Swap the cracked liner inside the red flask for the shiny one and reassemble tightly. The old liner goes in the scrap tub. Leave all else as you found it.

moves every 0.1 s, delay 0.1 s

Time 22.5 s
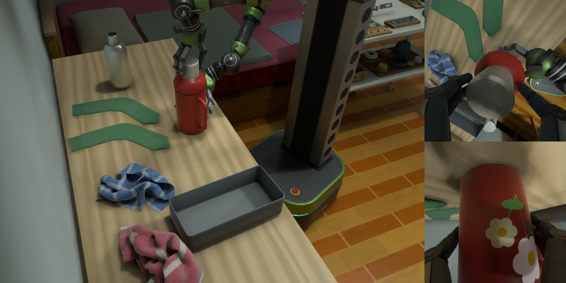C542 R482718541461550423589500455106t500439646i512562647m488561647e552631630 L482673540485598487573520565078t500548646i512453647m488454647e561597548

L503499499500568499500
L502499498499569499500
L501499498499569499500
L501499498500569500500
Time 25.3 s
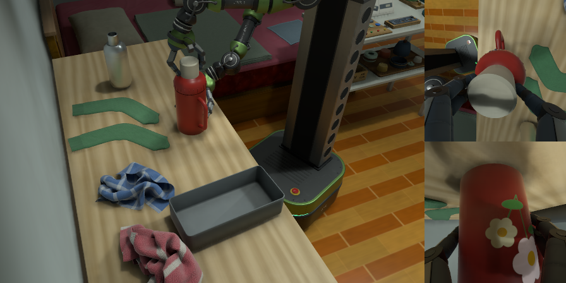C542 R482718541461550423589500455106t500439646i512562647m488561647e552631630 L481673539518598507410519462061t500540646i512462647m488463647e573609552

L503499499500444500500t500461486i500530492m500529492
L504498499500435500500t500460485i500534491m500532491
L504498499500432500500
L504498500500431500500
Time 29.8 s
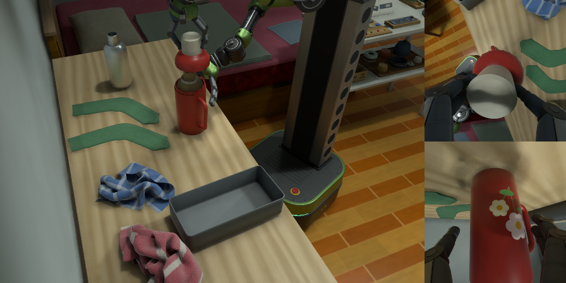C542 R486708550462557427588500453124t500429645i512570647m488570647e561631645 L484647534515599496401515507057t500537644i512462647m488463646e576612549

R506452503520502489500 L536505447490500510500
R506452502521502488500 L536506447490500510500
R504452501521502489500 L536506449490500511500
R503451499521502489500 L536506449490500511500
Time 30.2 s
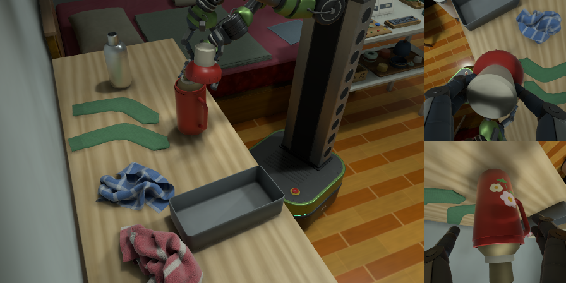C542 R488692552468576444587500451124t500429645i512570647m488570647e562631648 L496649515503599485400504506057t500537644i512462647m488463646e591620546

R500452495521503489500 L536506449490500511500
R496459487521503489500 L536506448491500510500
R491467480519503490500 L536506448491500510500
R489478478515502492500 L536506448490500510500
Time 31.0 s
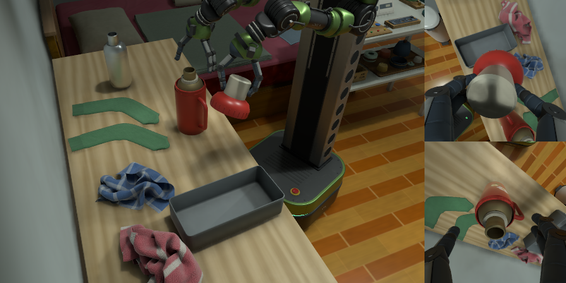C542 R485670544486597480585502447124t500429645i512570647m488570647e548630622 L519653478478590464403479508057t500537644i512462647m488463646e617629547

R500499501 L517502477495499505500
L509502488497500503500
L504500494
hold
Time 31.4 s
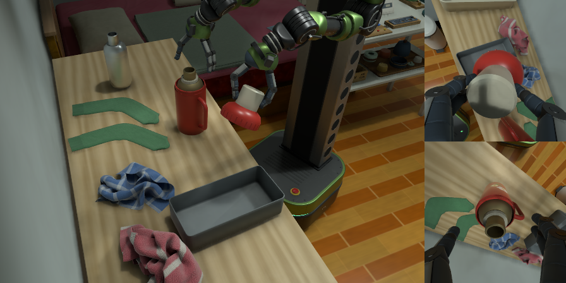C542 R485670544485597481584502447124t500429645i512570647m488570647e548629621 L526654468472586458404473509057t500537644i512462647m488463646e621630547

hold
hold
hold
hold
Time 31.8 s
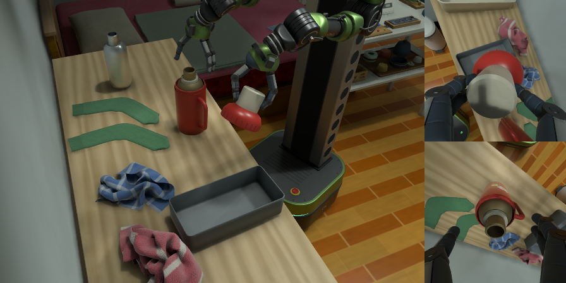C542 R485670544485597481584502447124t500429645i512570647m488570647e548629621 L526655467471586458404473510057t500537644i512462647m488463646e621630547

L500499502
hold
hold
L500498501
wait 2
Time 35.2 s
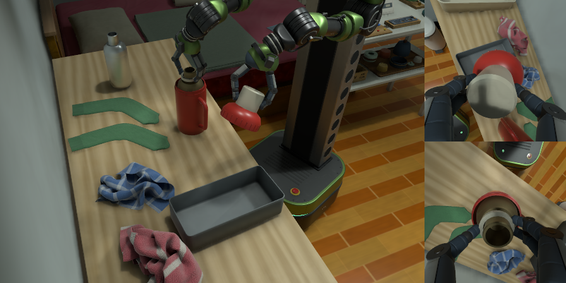C542 R481678539500600500585500447052t500467645i512535647m488536647e538624606 L526655468471586458404473510057t500537644i512462647m488463646e621630547

R499468503
R492468509
R482471518
R469481529
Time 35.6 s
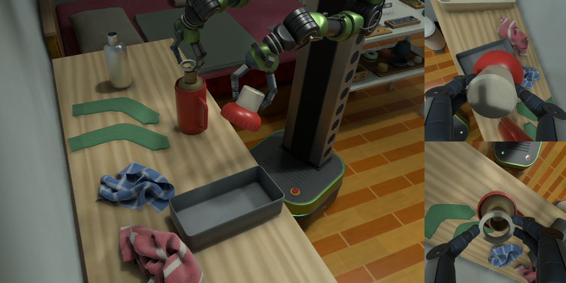C542 R480667540500600500585500447052t500466645i512535647m488536647e538623605 L526654468471586458404473510057t500537644i512462647m488463646e621630547

R459493538
R453501544
R451503546500499500500
R451503546
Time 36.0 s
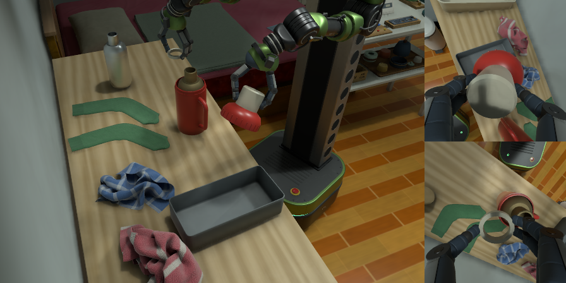C542 R467663552500600500585499447052t500466645i512535647m488536647e534624609 L526654468471586458404473510057t500537644i512462647m488463646e621630547

R451502546
R451502546
R451502545
R451503545
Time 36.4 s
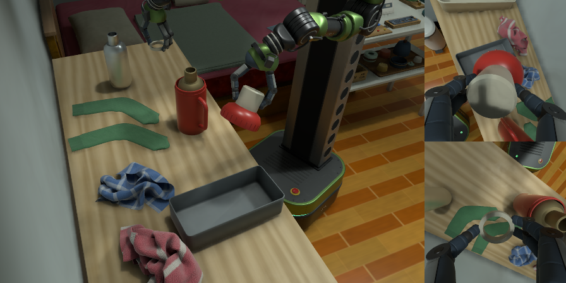C542 R449664568501600500585499448052t500466645i512535647m488536647e529624614 L526654468471586458404473510057t500537644i512462647m488463646e621630547

R451503545
R451503545500499501500
R452503545
R454503543
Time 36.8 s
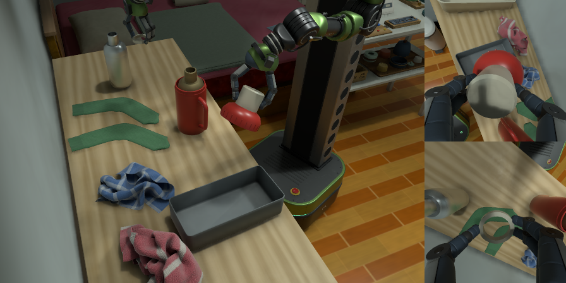C542 R432665583501600500586499448052t500466645i512535647m488536647e521622618 L526654468471586458404473510057t500537644i512462647m488463646e621630547

R457503541
R460504538
R462505537
R463505535
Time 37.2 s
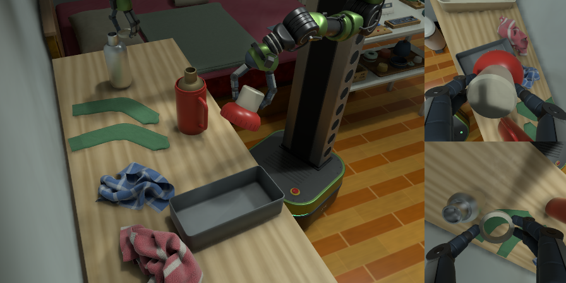C542 R416667598501600499586499449052t500466645i512535647m488536647e511618621 L526654468471586458404473510057t500537644i512462647m488463646e621630548

R464505533500499501500
R470504528
R479502521
R489500512
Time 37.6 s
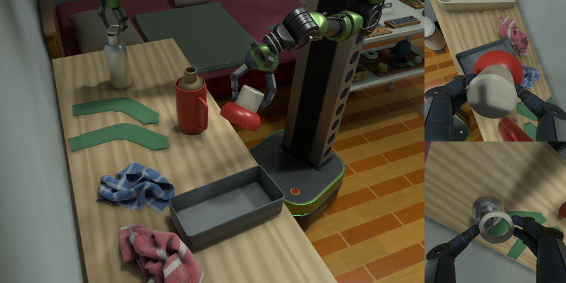C542 R403670610501600500586499450052t500466645i512535647m488536647e501612624 L526654468471586458404473510057t500537644i512462647m488463646e621630548

hold
hold
hold
hold
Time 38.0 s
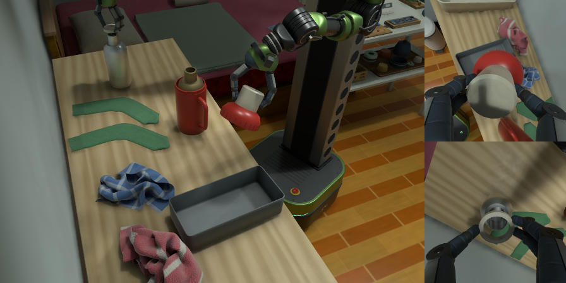C542 R399670613500600499586499450052t500466645i512535647m488536647e499610625 L526654468471586458404473510057t500537644i512462647m488463646e621630548

hold
hold
R502498499
hold
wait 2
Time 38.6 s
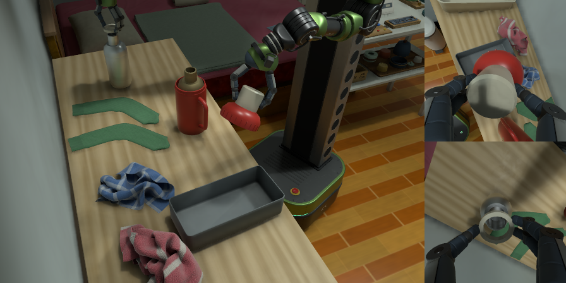C542 R400670612500600500586500450052t500466645i512535647m488536647e499610625 L526654468471586458404473510057t500537644i512462647m488463646e621630548

R502502500
R502505500
R502508500
R502510500
R501513500
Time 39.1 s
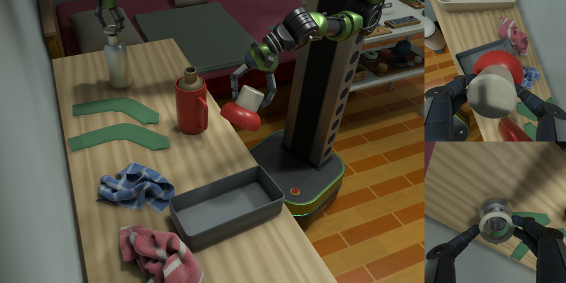C542 R400672612500600500586500450052t500466645i512535647m488536647e499610625 L526654468471586458404473510057t500537644i512462647m488463646e621630548

R501516500
R502520500 Lt500463488i500534489
R502522500
R502520500
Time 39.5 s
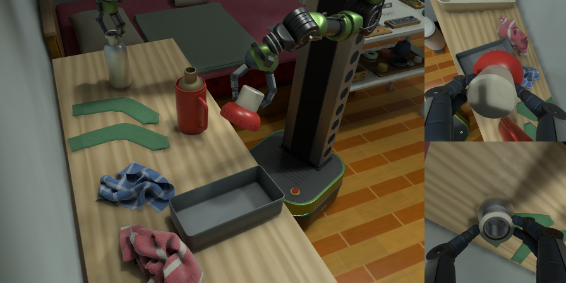C542 R400677612500600500586500450052t500466645i512535647m488536647e498610624 L526654468471586458404473510057t500537644i512462647m488463646e621630548

R502516500
R502510501
R501505501
hold
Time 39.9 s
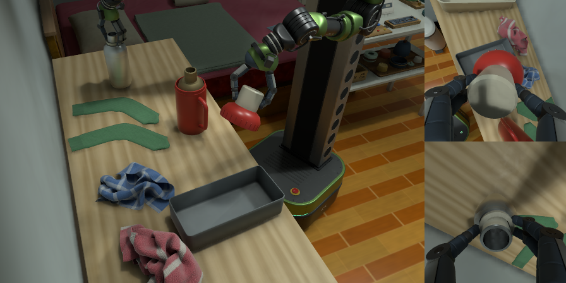C542 R400684612500600500586500450052t500466645i512535647m488536647e497609624 L526654468471586458404473510057t500537645i512463646m488464646e621630548

hold
hold
Rt500505499i500495499m500495499
R502499500500499500500t500501500i500500501m500499500
Rt500499500i500502500m500502500
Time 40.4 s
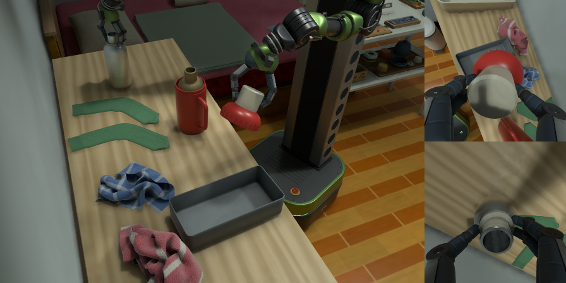C542 R400684612500600500586500450053t500466645i512535647m488536646e497608624 L526654468471586458404473510057t500537645i512463646m488464646e621630548

R502498500500498500500t500498500i500503500m500503500
R501493500t500496500i500504500m500504500
R501486500t500491500i500507500m500507500
R501477500t500483500i500515500m500515500
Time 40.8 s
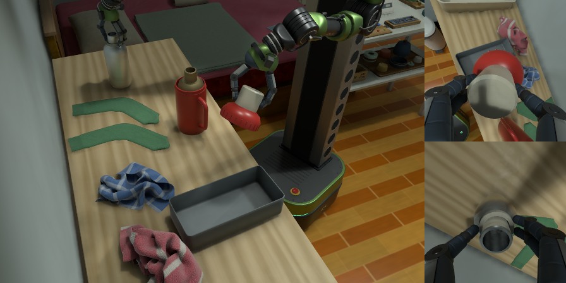C542 R400683612500600500587499451060t500462645i512539647m488539647e497609624 L526654468471586458404473510057t500537645i512463646m488464646e621630548

R503470500t500480500i500518499m500518500
R509463496499500501500i500514499m500513500
R517460491498501502500
R531469481494501504500i500503500
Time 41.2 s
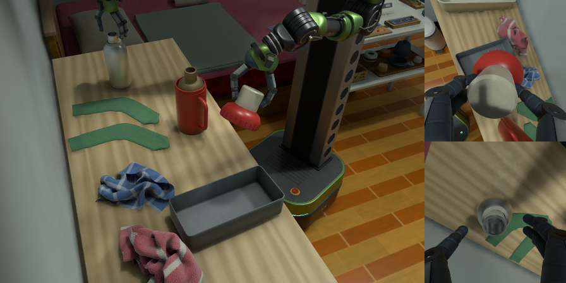C542 R401673612500600499587500451097t500442645i512556647m488557647e500611625 L526654468471586458404473510057t500537645i512463646m488464646e621630548

R544482473491502506500
R554493467489502507500
R557498465487502508500
R557499465487502508500
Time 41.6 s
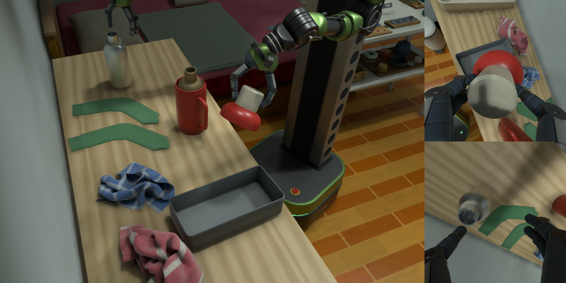C542 R415667602492599489586501449100t500441645i512558647m488557647e515620626 L526654468471586458404473510057t500537645i512463646m488464646e621630548

R556500465487502508500
R555500465487502507500
R555500465487502507500
R555500465487502508500
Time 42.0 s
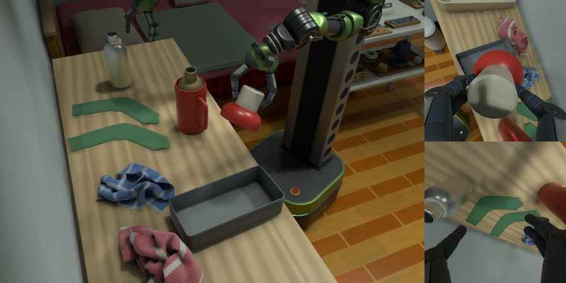C542 R434667589481595474585502447100t500441645i512558647m488557647e535628629 L526654468471586458404473510057t500537645i512463646m488464646e621630547

R556500465487502508500
R556500466487502508500
R556500466486502508500
R555501466486502508500
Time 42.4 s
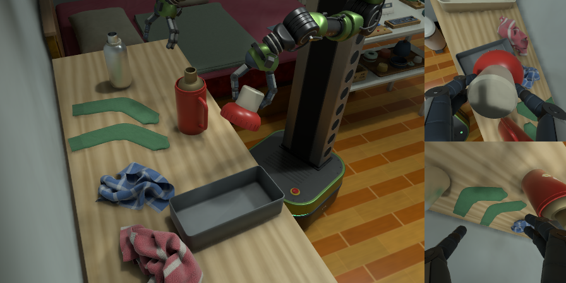C542 R454667576471587461583502444100t500441645i512558647m488557647e553631636 L526654468471586458404473510057t500537645i512463646m488464646e621630547

R555501465486502508500
R555501465487502508500
R554500465487502508500
R552501467487501507500
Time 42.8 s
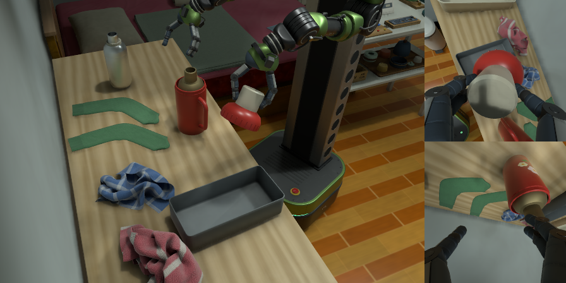C542 R473667563461577449581502441100t500441645i512558647m488557647e563631646 L526654468471586458404473510057t500537645i512463646m488464646e621630547

R547500470488501506500
R538500477491501505500
R527500484493501504500
R515500491
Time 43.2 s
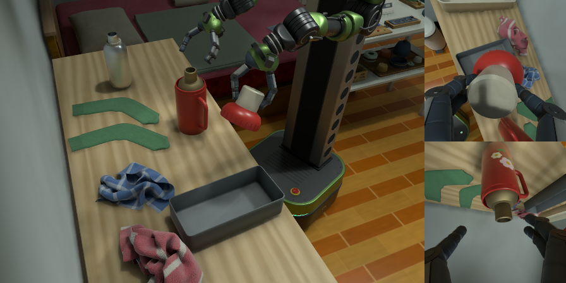C542 R488667553454566441580501439100t500441645i512558647m488557647e564630653 L526654468471586458404473510057t500537645i512463646m488464646e621630547

hold
hold
hold
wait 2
R500500502
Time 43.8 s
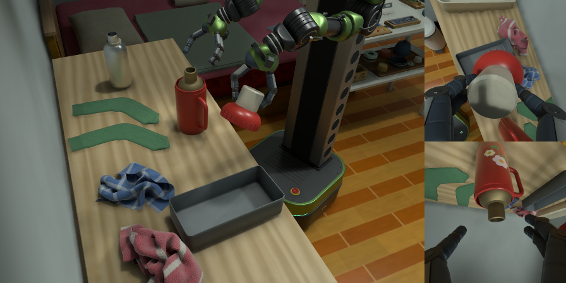C542 R490667551453564439580500439100t500441645i512558647m488557647e563630654 L526654468471586458404473510057t500537645i512463646m488464646e621630547

hold
hold
hold
R497505496t500506501i500496500m500497500
R493511490t500513501i500488500m500489500
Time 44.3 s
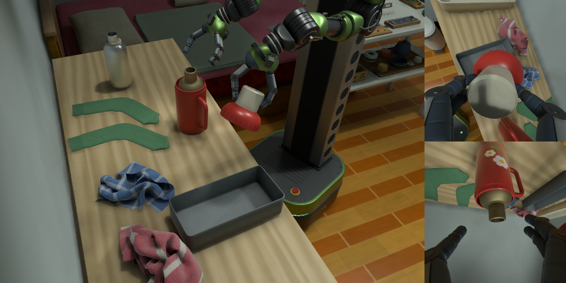C542 R490667551454564439580500439100t500441645i512558647m488557647e563630654 L526654468471586458404473510057t500537645i512463646m488464646e621630547

R489517484t500513500i500488500m500489500
R487519481t500511500i500488500m500489500
R488519481t500511500i500488500m500488500
R489518483t500512500i500488500m500488500
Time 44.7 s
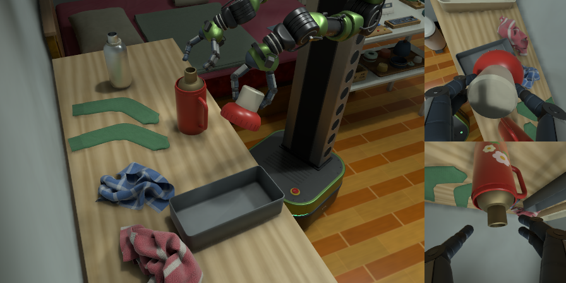C542 R486672546453564439580500439075t500454646i512546647m488547647e561631648 L526654468471586458404473510057t500537645i512463646m488464646e621630547

R491514487t500512500i500488500m500488500
R493510491500499500500t500512500i500488500m500488500
R497505495t500511500i500488500m500488500
R499502499500499500500t500506500i500495500m500494500
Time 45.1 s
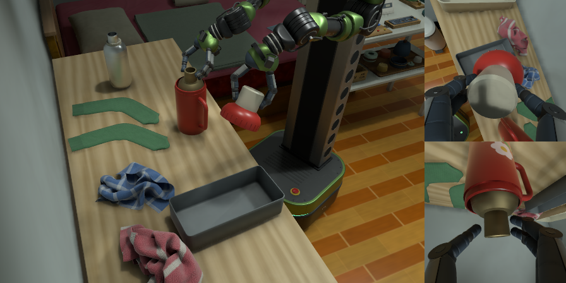C542 R483678541454564439580500440046t500469646i512532647m488532647e559631642 L526654468471586458404473510057t500537645i512463646m488464646e621630547

Rt500501500i500501500m500498500
Rt500506498i500496499m500496499
Rt500511497i500492498m500492498
Rt500514495i500488497m500489497
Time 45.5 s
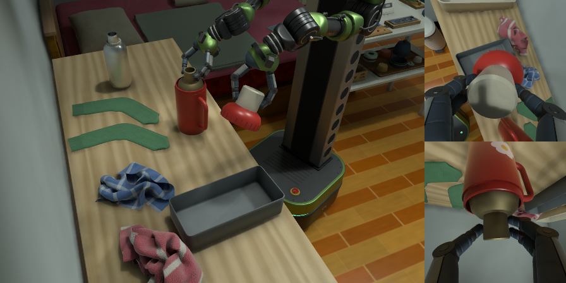C542 R482678540454564439580500440038t500473646i512529647m488528647e558631642 L526654468471586458404473510057t500537645i512463646m488464646e621630547

Rm500489497
R500498500t500513496m500488497
R500493501
R499486501
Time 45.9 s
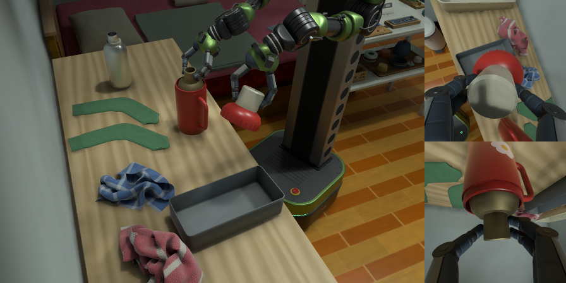C542 R482678540454564439580500440036t500475645i512528646m488528647e558631642 L526654468471586458404473510057t500537645i512463646m488464646e621630547

R499475501
R500465501
R501454502
R501446502
